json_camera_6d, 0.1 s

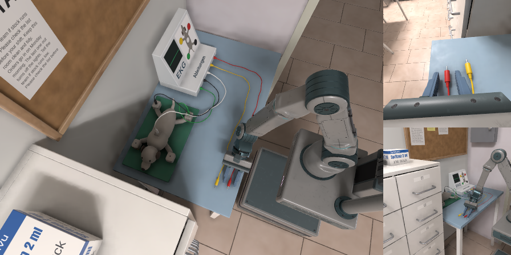R 160 225 994, -25 91 32, -93 -32 17, 34. Base. Camera 1022, -3 -39 -92
{"arm": {"position": [0.160, 0.225, 0.994], "rotation": [-0.256, 0.253, -0.933, -0.934, -0.316, 0.170], "gripper": 0.034}, "base": [0.000, 0.000, 0.000]}

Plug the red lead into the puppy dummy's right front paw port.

{"arm": {"position": [0.160, 0.226, 0.996], "rotation": [-0.257, 0.255, -0.932, -0.933, -0.317, 0.170], "gripper": 0.034}, "base": [0.000, 0.000, 0.000]}
